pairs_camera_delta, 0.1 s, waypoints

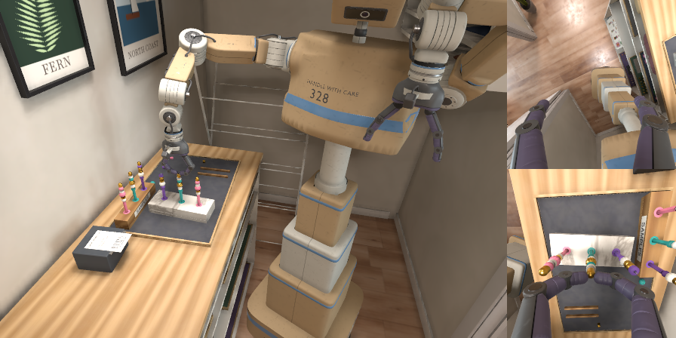R -267 22 1118, -3 84 54, -97 -15 18, 7, tips 0 -12 130, 0 11 131. L 328 -53 694, -4 84 54, -82 -34 46, 126, tips 0 75 146, 0 -74 147. Base. Camera 806, 4 -84 -54

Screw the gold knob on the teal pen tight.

R: position x=+0 y=+1 z=+0 rotation rx=-0.6 ry=+13.9 rz=+8.9 grip=-7 thumb thumb_x=+0 thumb_y=+15 thumb_z=-10 index index_x=+0 index_y=-23 index_z=-17 | L: position x=+0 y=+0 z=+0 rotation rx=+0.0 ry=+0.0 rz=+0.1 | base forward=+0 left=+0 turn_left=+0.0
